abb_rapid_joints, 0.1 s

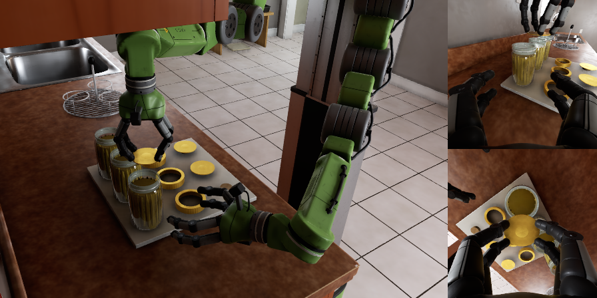R joints -22 36 54 14 133 130 -167, 613 18 1074, 0 0 -100, 78 -62 0, 41, tips 19 -28 146, 18 29 146, -18 29 146, -18 -31 147. L joints 25 13 29 40 114 -112 28, 601 167 995, 35 -91 -21, -93 -36 0, 94, tips 18 55 146, 18 -55 147, -18 -55 147, -18 55 147. Torso joints 806. Base. Camera 985 682 1555, -57 -63 -53, -76 65 4
T_ROB_R: MoveAbsJ [-22.1,35.7,53.8,14.1,132.7,130.1,-166.7], vmax, fine, tool0;
T_ROB_R: g_MoveTo 41.0;
T_ROB_R: Set_thumb [18.8,-28.1,146.3];
T_ROB_R: Set_index [18.4,28.9,146.3];
T_ROB_R: Set_middle [-18.4,29.3,146.3];
T_ROB_R: Set_ring [-18.4,-31.1,146.8];
T_ROB_L: MoveAbsJ [24.7,13.1,28.8,40.2,114.3,-112.4,28.2], vmax, fine, tool0;
T_ROB_L: g_MoveTo 93.6;
T_ROB_L: Set_thumb [18.4,54.9,146.3];
T_ROB_L: Set_index [18.4,-54.7,146.9];
T_ROB_L: Set_middle [-18.4,-54.7,146.9];
T_ROB_L: Set_ring [-18.4,55.3,146.8];
Set_torso [806.0];
Set_base [0.0,0.0,0.0];

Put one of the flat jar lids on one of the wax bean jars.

T_ROB_R: MoveAbsJ [-22.2,35.7,53.7,14.3,132.8,130.0,-166.5], vmax, fine, tool0;
T_ROB_R: g_MoveTo 26.4;
T_ROB_R: Set_thumb [18.8,-24.2,145.3];
T_ROB_R: Set_index [18.4,20.5,144.3];
T_ROB_R: Set_middle [-18.4,20.8,144.3];
T_ROB_R: Set_ring [-18.4,-21.1,144.7];
T_ROB_L: g_MoveTo 94.4;
T_ROB_L: Set_thumb [18.4,55.7,146.7];
T_ROB_L: Set_index [18.4,-55.2,146.5];
T_ROB_L: Set_middle [-18.4,-55.2,146.5];
T_ROB_L: Set_ring [-18.4,55.4,146.2];
Set_base [0.0,-0.1,0.0];
